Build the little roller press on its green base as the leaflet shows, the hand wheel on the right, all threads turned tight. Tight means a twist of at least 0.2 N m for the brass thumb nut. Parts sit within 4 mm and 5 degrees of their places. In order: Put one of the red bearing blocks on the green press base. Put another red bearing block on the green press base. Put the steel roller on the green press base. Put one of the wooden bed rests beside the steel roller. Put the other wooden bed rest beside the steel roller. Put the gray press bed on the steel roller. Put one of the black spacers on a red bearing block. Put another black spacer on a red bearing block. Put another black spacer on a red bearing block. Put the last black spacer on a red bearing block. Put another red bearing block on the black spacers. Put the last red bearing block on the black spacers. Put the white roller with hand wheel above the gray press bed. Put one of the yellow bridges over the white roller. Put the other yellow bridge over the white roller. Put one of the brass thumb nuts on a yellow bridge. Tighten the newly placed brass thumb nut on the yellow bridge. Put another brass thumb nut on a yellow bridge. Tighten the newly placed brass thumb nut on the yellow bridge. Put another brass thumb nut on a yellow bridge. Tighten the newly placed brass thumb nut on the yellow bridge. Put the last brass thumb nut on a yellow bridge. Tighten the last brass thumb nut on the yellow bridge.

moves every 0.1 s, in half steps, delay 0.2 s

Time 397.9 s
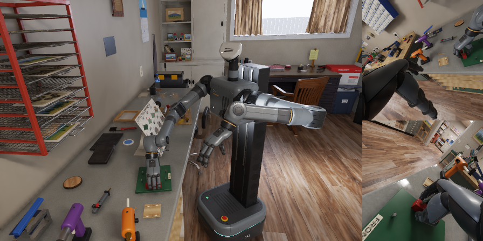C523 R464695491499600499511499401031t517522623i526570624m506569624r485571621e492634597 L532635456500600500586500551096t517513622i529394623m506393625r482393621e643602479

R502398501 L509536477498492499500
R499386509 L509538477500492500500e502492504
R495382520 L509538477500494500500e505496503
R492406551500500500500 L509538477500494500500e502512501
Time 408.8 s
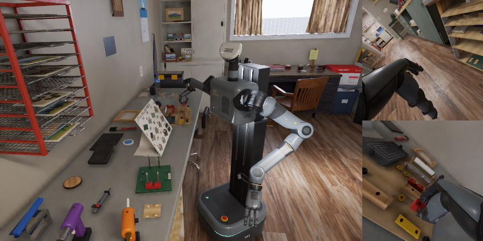C523 R504683771497600500400497500014t517531623i525561625m506561625r486561621e575640697 L583733469500600500533500594096t517513622i529394623m506393625r482393621e662642528

R485414432499498497500
R481424409498496496500e523514481
R476436394499494495500m500489495r500495498e516524477
R475450384499486495500
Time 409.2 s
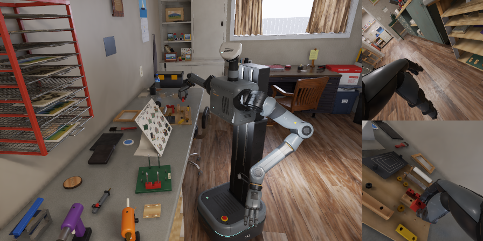C523 R502665759499600501400499499014t517531623i525561625m506561625r486561621e582639695 L583733469500600500533500594096t517513622i529394623m506393625r482393621e662642528

R475460379496474495500
R476468375494460494500
R474476374494448494500
R474482374494442494500
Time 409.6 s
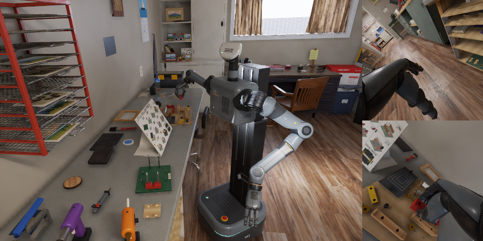C523 R496654730503600500402503480014t517531623i525561625m506561625r486560621e585641692 L583733469500600500533500594096t517513622i529394623m506393625r482393621e662642528

R475486372491442495500
R478490372491444495500
R477492373491444495500e470486522
R477496373490444496500e464482525
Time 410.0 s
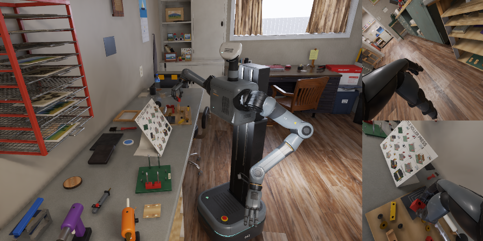C523 R491651706507600499416506446014t517531623i525561625m506561624r486560621e580641695 L583733469500600500533500594096t517513622i529394623m506393625r482393621e662642528

R478498372490444496500
R479500370491444499500
R479502370491446499500
R479504370490448501500
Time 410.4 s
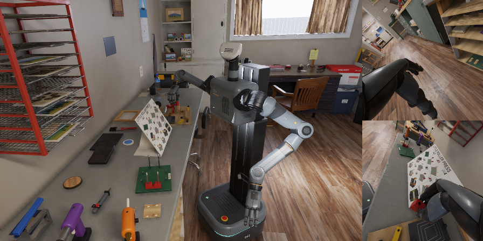C523 R486651675511599498450504413014t517531623i525561625m506561624r486560621e570639700 L583733469500600500533500594096t517513622i529394623m506393625r482393621e662642528

R478506372490448501500
R479508370492448502500
R480508371491450504500e399484504
R480510371491452504500
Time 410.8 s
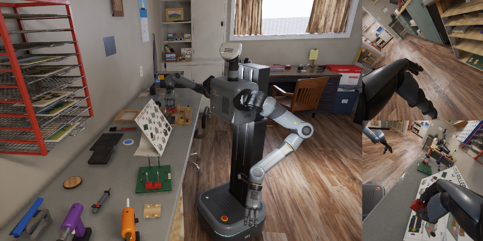C523 R481652650513599497483499401014t517531623i525561625m506561624r486560621e551638702 L583733469500600500533500594096t517513622i529394623m506393625r482393621e662642528

R480510371492456505500
R480510371494472506500
R482512372496492507500
R482512372498502508500e415496460
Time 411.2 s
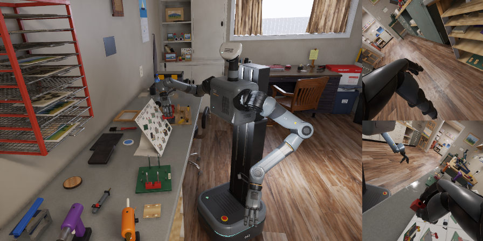C523 R477655622512599497517495402014t517531623i525561625m506561624r486560621e527633700 L583733469500600500533500594096t517513622i529394623m506393625r482393621e662642528

R482512372498506508500e416508446
R480512371498506508500e417518433
R481512369498506508500e420524420
R481512369498506508500
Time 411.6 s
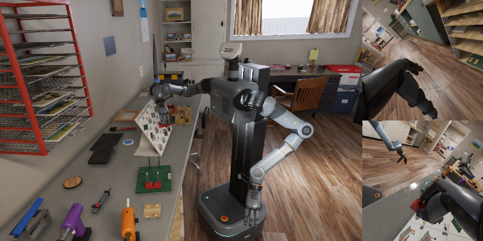C523 R473658595508600497516496401014t517531623i525561625m506561624r486560621e507634689 L583733469500600499533500594096t517513622i529394623m506393625r482393621e662642528

R480512371499506509500
R480510371499506509500
R479510370498504508500
R475510372499504506500
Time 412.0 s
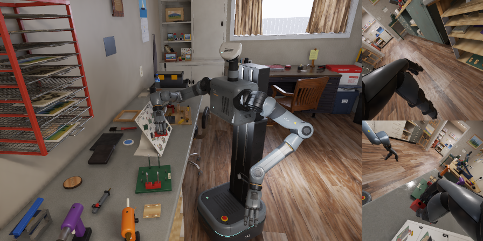C523 R467661563503600498512498401014t517531623i525561625m506561624r486560621e492638667 L583733469500600499533500594096t517513622i529394623m506393625r482393621e662642528

R474510378499504506500
R477520399
R481530427
R488522462
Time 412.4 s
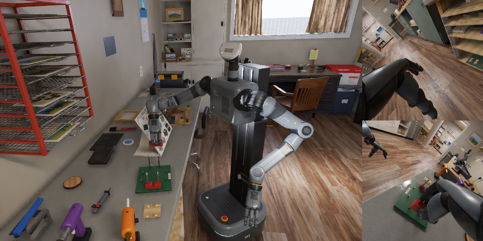C523 R462664540500600498510498401014t517531623i525561625m506561624r486560621e484640644 L583733469500600500533500594096t517513622i529394623m506393625r482393621e662642528

R493506489
hold
hold
hold
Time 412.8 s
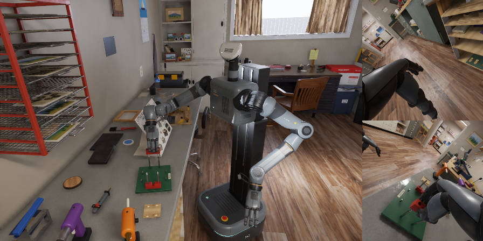C523 R460667533500600497510497401014t517531623i525561625m506561624r486560621e484640640 L583733469500600500533500594096t517513622i529394623m506393625r482393621e662642528

hold
R498500499
hold
hold
hold
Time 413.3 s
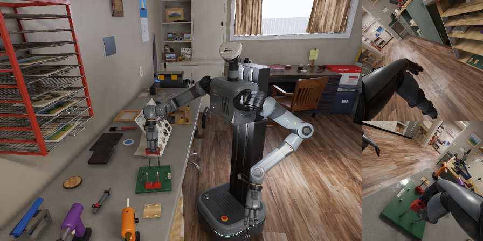C523 R460667533499600497509497400014t517531623i525561625m506561624r486560621e484640640 L583733469500600500533500594096t517513622i529394623m506393625r482393621e662642528

R503500499502500501500
R504500500
R504504500
R502508501
R500508500
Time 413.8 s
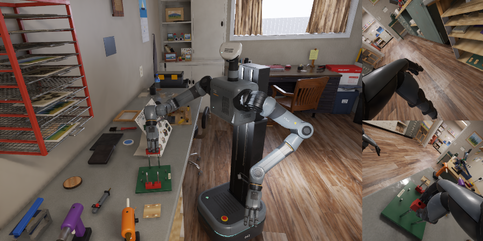C523 R461668533499600498509498400014t517531623i525561625m506561624r486560621e484640640 L583733469500600500533500594096t517513622i529394623m506393625r482393621e662642528

R500504500
R500504500
R500504500
R500506500
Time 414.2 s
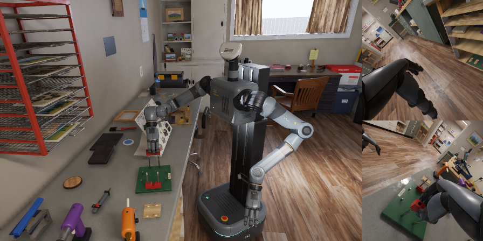C523 R460669533499600498509498400014t517531623i525561625m506561624r486560621e484641640 L583733469500600500533500594096t517513622i529394623m506393625r482393621e662642528

R500510500
R500500500
hold
hold
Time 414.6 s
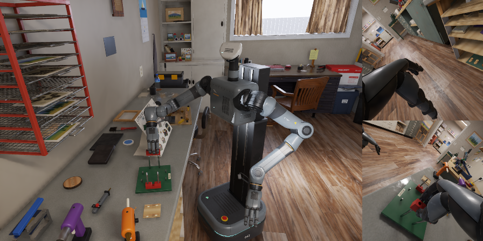C523 R461669533499600498509498400014t517531623i525561625m506561624r486560621e484641640 L583733469500600500533500594096t517513622i529394623m506393625r482393621e662642528

hold
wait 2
Rt504530488i499482493m500488495r500497499
R500500500500498500500
R499500502498496499500
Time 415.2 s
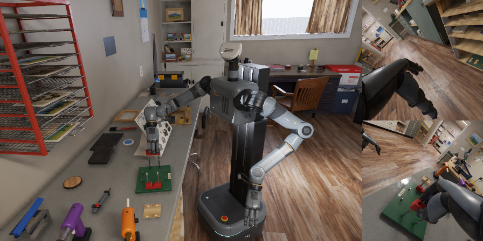C523 R461669533499600498510498400014t517531623i525561625m506561624r486560621e484641640 L583733469500600500533500594096t517513622i529394623m506393625r482393621e662642528

R500502500498496499500
R502502501500496500500
hold
R502500501500502500500
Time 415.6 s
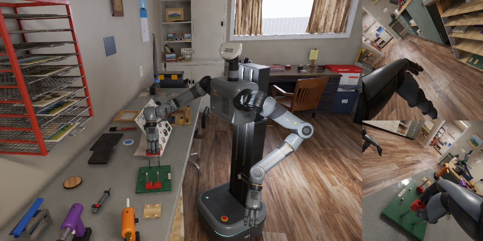C523 R461669533499600497512497401014t518531623i525561625m506560624r486560621e484641640 L583733469500600500533500594096t517513622i529394623m506393625r482393621e662642528

R501500503500506500500
R498502503500508500500
R497502501500508500500
R497500501500506500500
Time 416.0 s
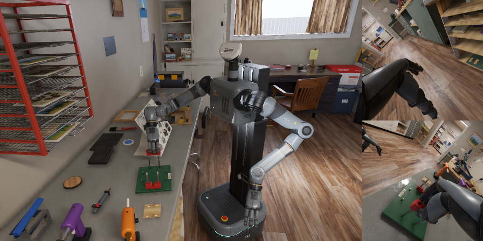C523 R461669533499600497508497400014t518531623i525561625m506560624r486560621e485641640 L583733469500600500533500594096t517513622i529394623m506393625r482393621e662642528

R498500499
R499502497
R502502497500496500500
R503500499500494500500
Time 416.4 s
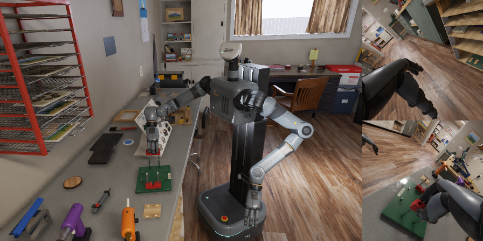C523 R460669533499600497506497400014t517530623i525561625m506560624r486560621e485641640 L583733469500600500533500594096t517513622i529394623m506393625r482393621e662642528

R503502499500492500500
R502502501500492500500
hold
R499500502
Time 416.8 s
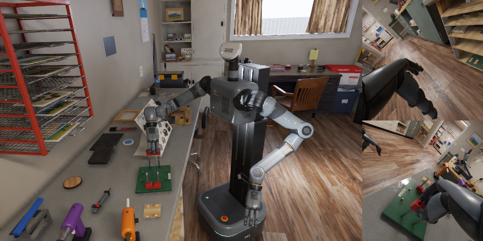C523 R461669533499600497512497401014t518531623i525561625m506560624r486560621e484641640 L583733469500600500533500594096t517513622i529394623m506393625r482393621e662642528

hold
R497502501500502500500
R498502499500504500500
R499500497500506500500
R501500498500506500500
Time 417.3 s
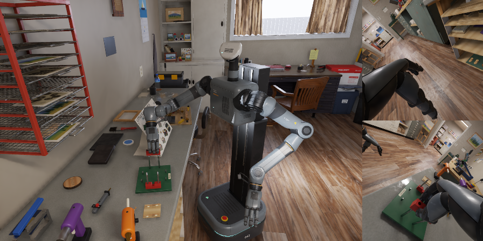C523 R460669533499600498510498401014t518530623i525561625m506560624r486560621e484641640 L583733469500600500533500594096t517513622i529394623m506393625r482393621e662642528

R503502499500504500500
hold
hold
R502500501500498500500
